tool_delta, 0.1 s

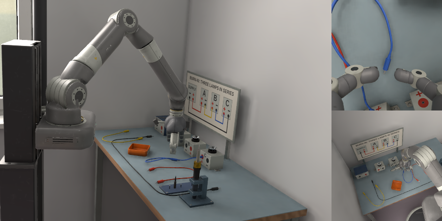R 81 639 1767, 0 100 2, 8 -2 100, 23, tips 0 -24 158, 30 124 157, 0 22 160, -30 125 157. Camera 1487, 2 24 97, 100 -7 0

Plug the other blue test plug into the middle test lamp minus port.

R499503517500500496500t500500500i500500500m500500500
